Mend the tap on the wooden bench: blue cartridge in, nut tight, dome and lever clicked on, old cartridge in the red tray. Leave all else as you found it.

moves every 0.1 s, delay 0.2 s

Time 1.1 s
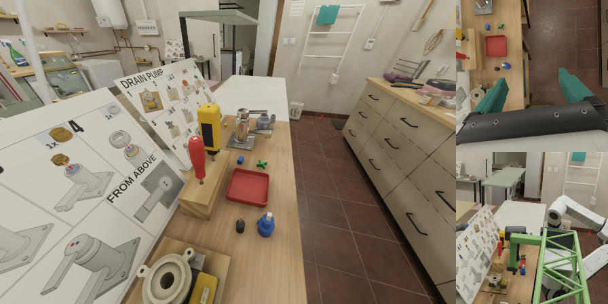C538 R550517268507589544599498487094e617494213 E515538

hold
R500498500
R500495500e500495500
R500490500e500490500
R500486500e500485500
R500482500e500482500
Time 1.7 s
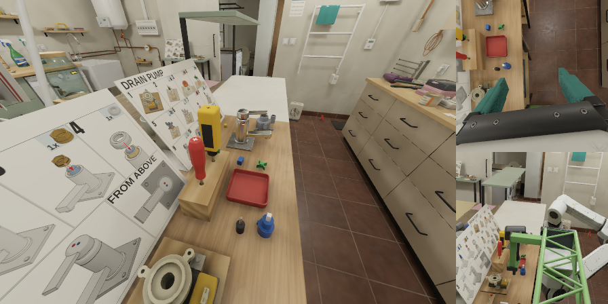C538 R550516268507589544599498487094e617494213 E515538

R500477499e499479500
R500473499e498477500
R499476500e499478500
R499480500e500479500
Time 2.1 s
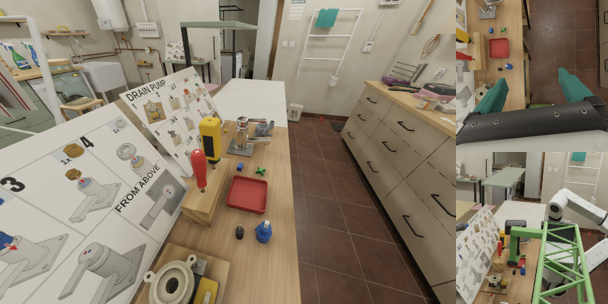C538 R552515272508589544599498487094e619494217 E515538

R500481500e500480500
R500479500e500480500
R500480500e500480500
R500479500e500479500
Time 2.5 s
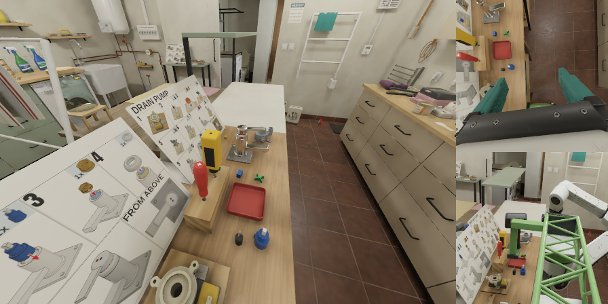C538 R553514266508589544599498486094e619492211 E515538

R500480500e501480500
R500479500e500480500
R500480500e500480500
R500480500e500480500
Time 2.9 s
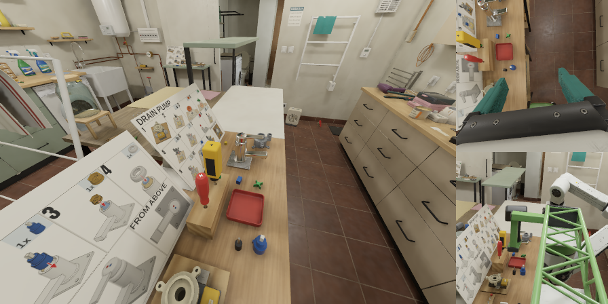C538 R553514269507589545599498487094e620493215 E515538

R500479500e500480500
R500480499e500480500
R500479499e500479500
R500479500e500479500
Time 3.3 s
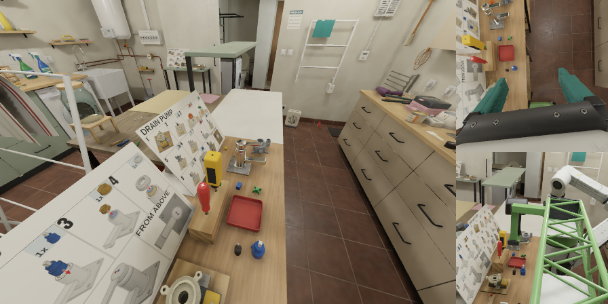C538 R553512266507589544599498487094e620491211 E515538

R500479500e500479500
R500479500e500479500
R500479500e500479500
R500479500e500479500
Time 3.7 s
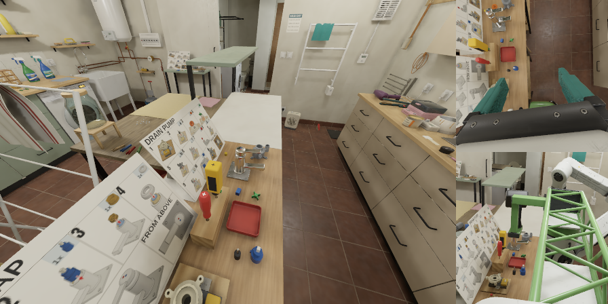C539 R552514265508589544599498487094e618493210 E515538

R500479500e500479500
R500479500e500479500
R500480500e500480500
R500482500e501481500
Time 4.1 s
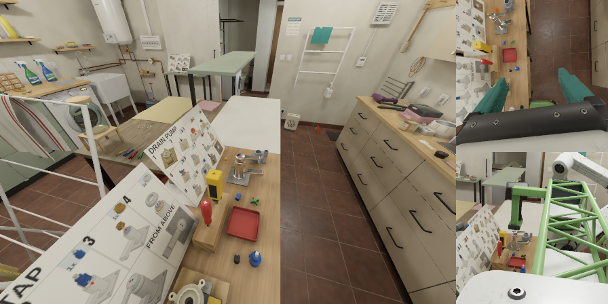C538 R555514264507589544599498487094e622492209 E515538

R500487499e501484501
R500492499e501490501
R499496500
hold
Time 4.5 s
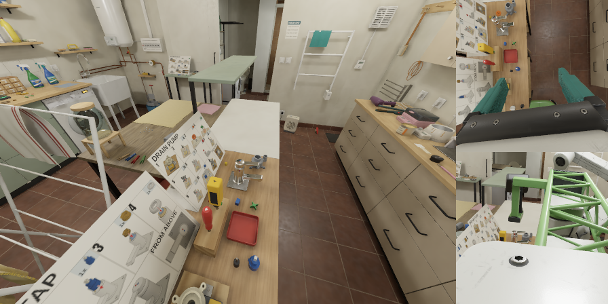C538 R548516264508589544599498486094e615493209 E515538

hold
hold
E499502
E489519
E471546
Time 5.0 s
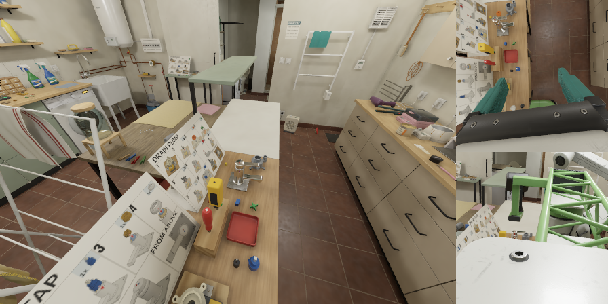C538 R557515268507589545599498489094e625492214 E515538

E455573
E448585
E454575
E470548
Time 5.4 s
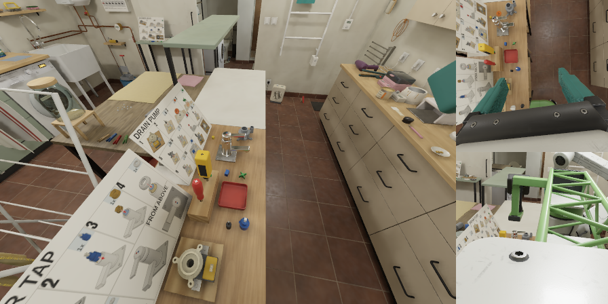C548 R547512268503589545600498497094e619489220 E508551

hold
hold
hold
hold
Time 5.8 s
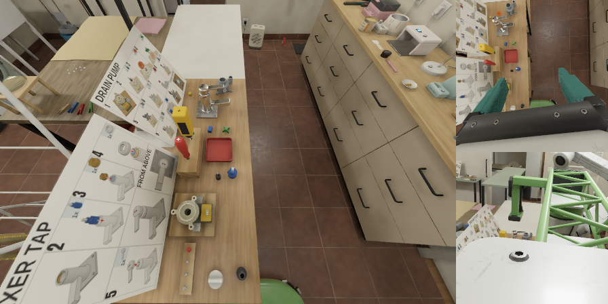C562 R542507284496589545599498513094e621484248 E500563

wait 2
B500499501
B501491506
B503479514
R503500500 B504468522
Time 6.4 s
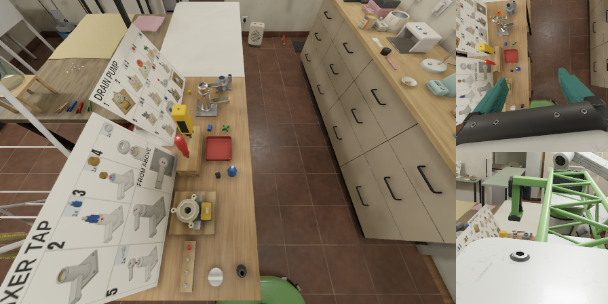C563 R541507284496589545599498513094e621484249 E500563

B505459529
B506454533
B507453533
B506457530
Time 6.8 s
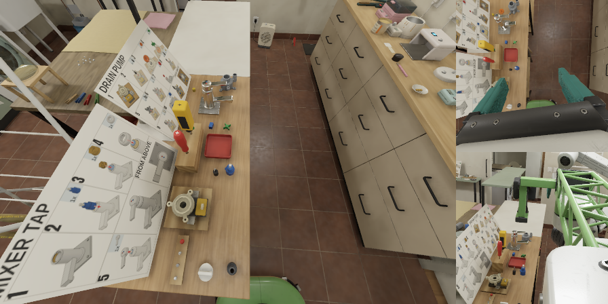C563 R543506283495589545599498514094e622483248 E500563

B504465524
B503476516
B502489508
B502494505
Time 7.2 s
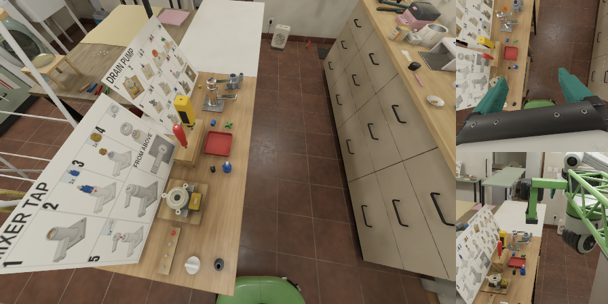C562 R543508286496589545599498513094e621485250 E500563

B505490508
B508483512
B512477517
B516472523
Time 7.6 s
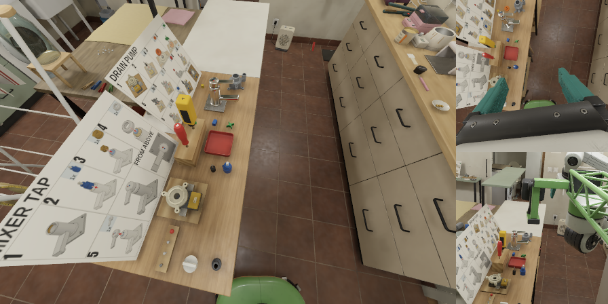C562 R543508287496589545599498512094e622485250 E500563

B519466528
B522461532
B525456536
B528451540
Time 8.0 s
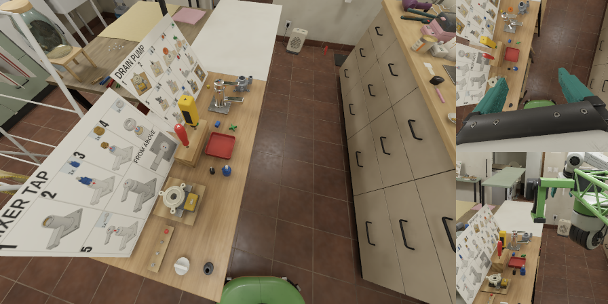C563 R541512286495589545599498514094e620489249 E500563

B530447543
B531444545
B533442547
B534441548
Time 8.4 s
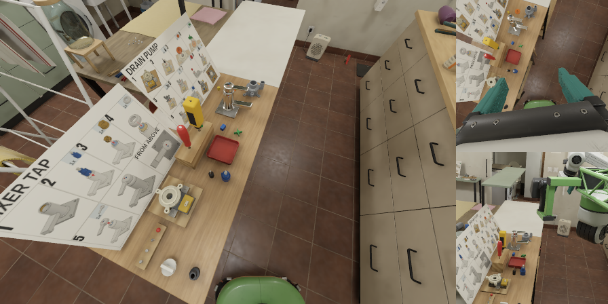C563 R541508288495589545599498515094e620485251 E500563

B534440549
B534440549
B534441548
B533443546
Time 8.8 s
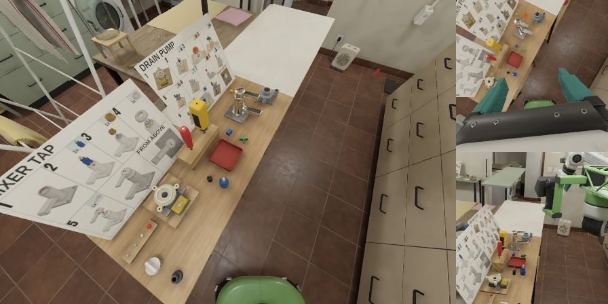C563 R540505290495589545599498515094e619482253 E500563

B531445544
B529448542
B527452539
B524457535
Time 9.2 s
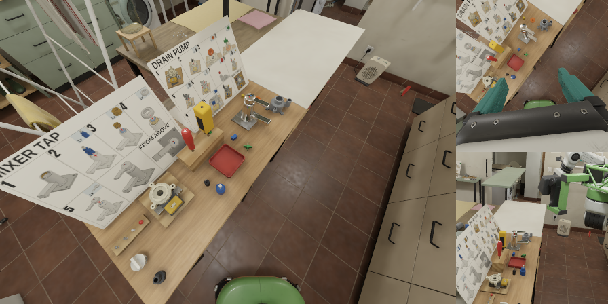C563 R541510286495589545599498515094e620487250 E500563

B521462531
B518467526
B514473521
B511480517
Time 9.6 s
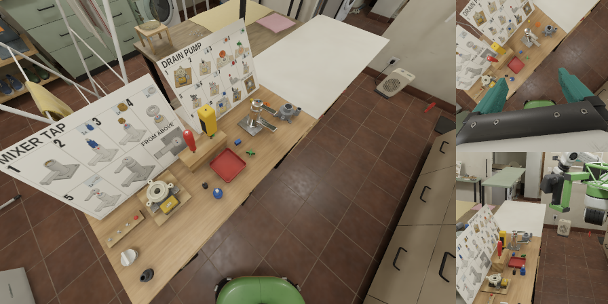C563 R541508285495589545599498515094e620485250 E500563

B508486511
B504493505
hold
hold
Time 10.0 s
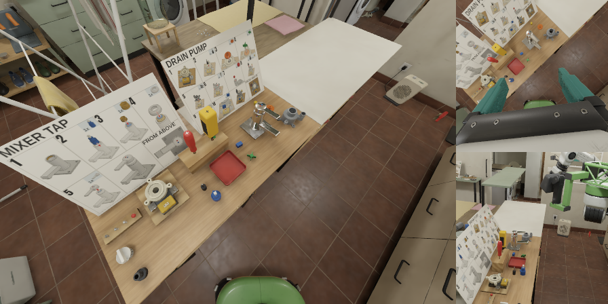C563 R541508284496589545599498513094e620485248 E500563

hold
hold
hold
R499513510500498500474
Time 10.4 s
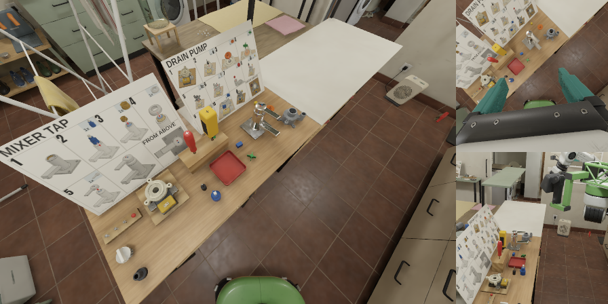C563 R540508283496589545599498513094e620485248 E500563

R497527521501497500500
R496536530501496500500
R496538533501495501500
R495540535501495501500
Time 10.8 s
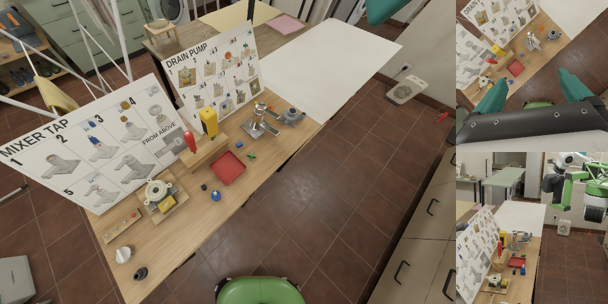C563 R540516289494589545599498516094e620489251 E500563

R495540536501495500500
R495539536502495500500
R496539536502495501500
R496539536501494501500e498534513
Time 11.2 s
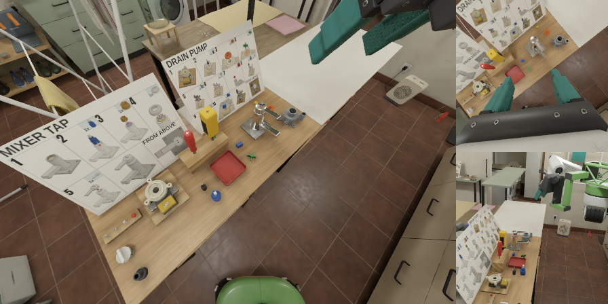C563 R538533305491589545597498523068e620501258 E500563

R495539537501494501500e495535514
R495540536501495501500
R495541535502495500500
R496541534502495500500
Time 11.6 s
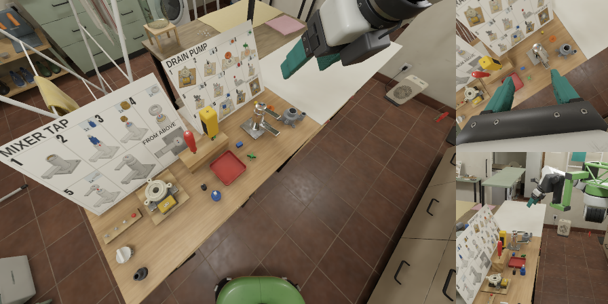C563 R535550320486588545595499531068e619515264 E500563

R496541533501495501500
R497542532501495501500
R496544532502495501500
R496545530502496501500
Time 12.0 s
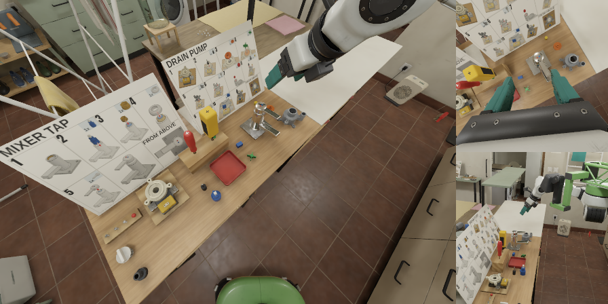C563 R534568335482587545592500538068e616528268 E500563

R497545528501496501500
R497546527501495500500
R497545525501495500500
R498539519501497501500
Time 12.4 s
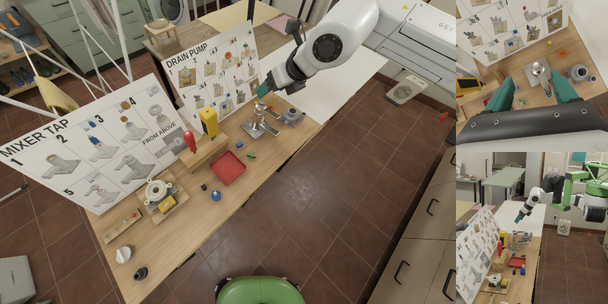C563 R532588347478587545589500545068e612540271 E500563

R499530514501498501500
R500517508
R500506503
hold
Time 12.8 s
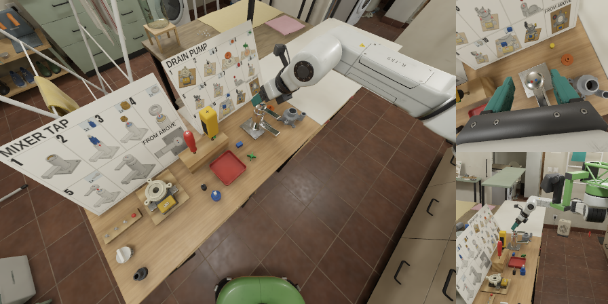C563 R531603355475586544587500549068e607550273 E500563

hold
R501506500500499500500
R501514499
R500517499
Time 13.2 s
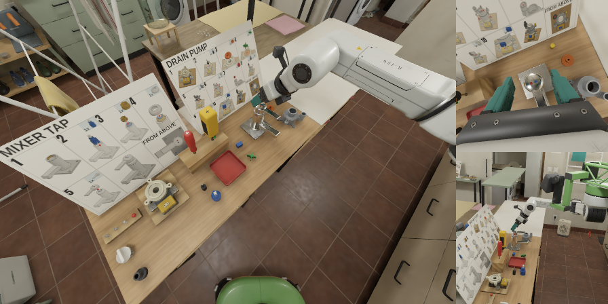C563 R531604355475586545587500549068e606551273 E500563

R500514499
R500512500
R500510500
R500506500
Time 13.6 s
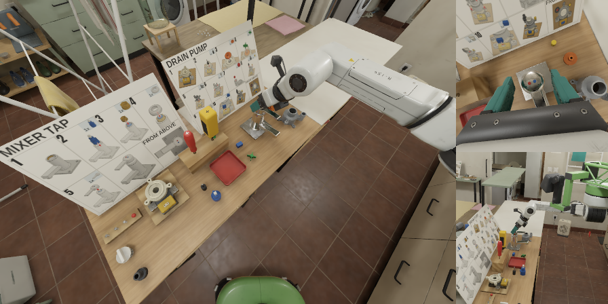C563 R531611355474586544587500550068e606554272 E500563

hold
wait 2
R500499499500500500460
R500499500500500500460
R500500500501500500460
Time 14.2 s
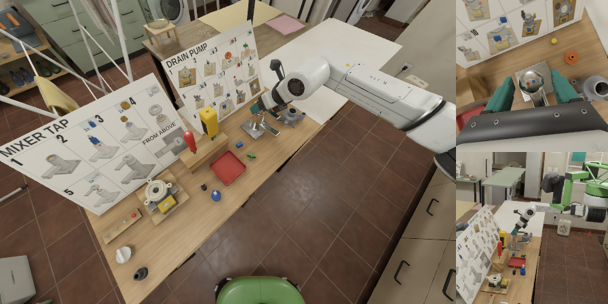C563 R531613355474586544587500550068e605555272 E500563

R499500500501500500460
R500500499500500500460
R500499500500500500460
R501499500500500500490
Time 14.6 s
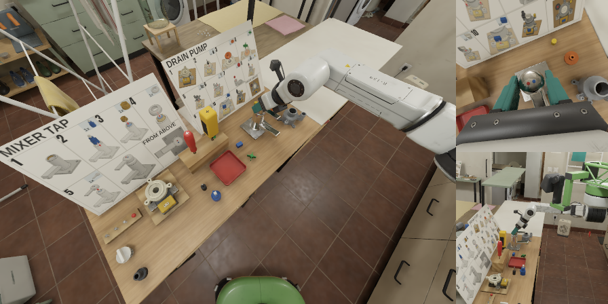C563 R531613355474586545587500550044e606556272 E500563

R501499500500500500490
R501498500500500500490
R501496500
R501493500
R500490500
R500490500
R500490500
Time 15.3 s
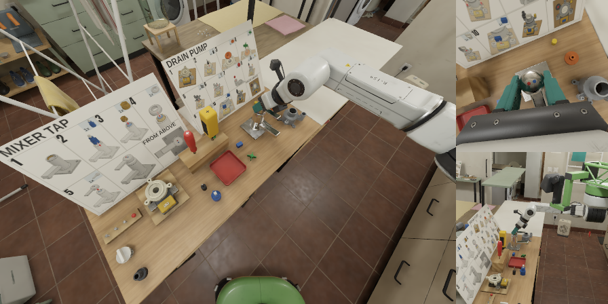C563 R531612355474586545587500550043e606555272 E500563

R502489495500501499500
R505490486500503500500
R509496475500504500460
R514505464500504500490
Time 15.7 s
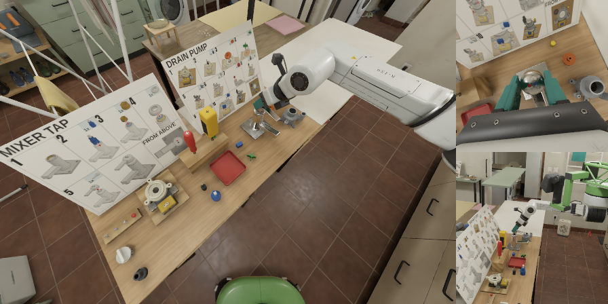C563 R531608354475586545587500549044e607553272 E500563

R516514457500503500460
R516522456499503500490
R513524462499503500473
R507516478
